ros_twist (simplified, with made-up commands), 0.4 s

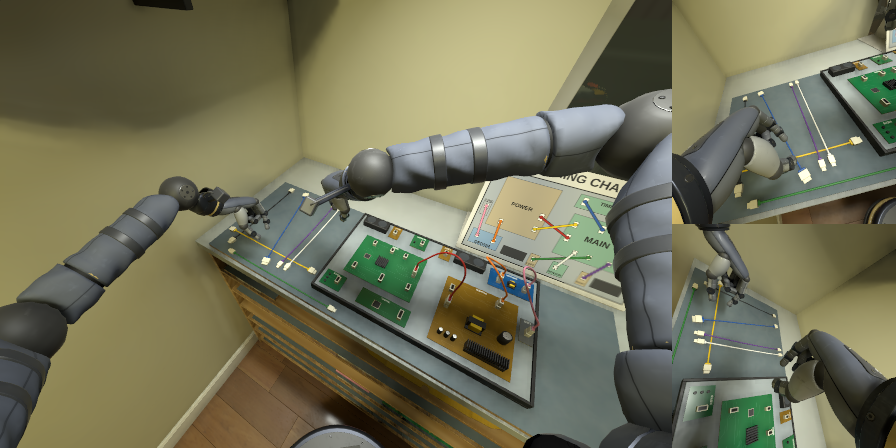R 563 -63 224, 16 -11 -98, 91 39 11, 12, tips 15 28 125, 15 66 126, 6 43 74, -10 40 66, -21 39 59. L 630 143 113, -21 -35 -91, -86 52 0, 14, tips 15 -26 125, 15 -67 125, 6 -44 74, -10 -40 66, -22 -39 60. Base. Camera 131 -8 625, 70 -8 -71, -11 -99 0

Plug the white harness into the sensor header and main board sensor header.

right_twist: {linear: {x: 0.000, y: -0.006, z: 0.000}, angular: {x: 0.00, y: 0.00, z: 0.00}}
right_gripper: {position: 0.012}
right_thumb: {thumb_x: 0.000, thumb_y: 0.000, thumb_z: 0.000}
right_index: {index_x: 0.000, index_y: 0.000, index_z: 0.000}
right_middle: {middle_x: 0.000, middle_y: 0.000, middle_z: 0.000}
right_ring: {ring_x: 0.000, ring_y: 0.000, ring_z: 0.000}
right_little: {little_x: 0.000, little_y: 0.000, little_z: 0.000}
left_twist: {linear: {x: 0.002, y: -0.004, z: 0.001}, angular: {x: 0.00, y: 0.00, z: 0.00}}
left_gripper: {position: 0.014}
left_thumb: {thumb_x: 0.000, thumb_y: 0.000, thumb_z: 0.000}
left_index: {index_x: 0.000, index_y: 0.000, index_z: 0.000}
left_middle: {middle_x: 0.000, middle_y: 0.000, middle_z: 0.000}
left_ring: {ring_x: 0.000, ring_y: 0.000, ring_z: 0.000}
left_little: {little_x: 0.000, little_y: 0.000, little_z: 0.000}
cmd_vel: {linear: {x: 0.000, y: 0.000}, angular: {z: 0.116}}
